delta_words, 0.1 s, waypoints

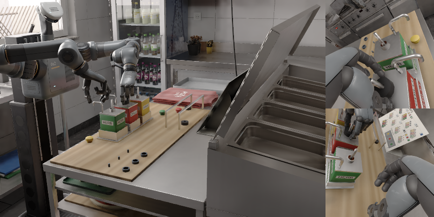R -278 415 1428, -3 100 -1, 88 3 48, 36, tips 17 21 124, 26 73 125, 6 73 125, -13 40 66. L -183 492 1667, -1 100 1, 3 -1 100, 26, tips 17 -17 124, 26 -74 125, 6 -44 65, -13 -42 58. Base. Camera 649, -1 31 95, 100 2 0

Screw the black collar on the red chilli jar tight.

R near 1 cw 1 open 1t500501500i500500500m500500500r500500500 L away 1 ccw 35 open 1t500501500i500498500m500501508r500502508 B500500500
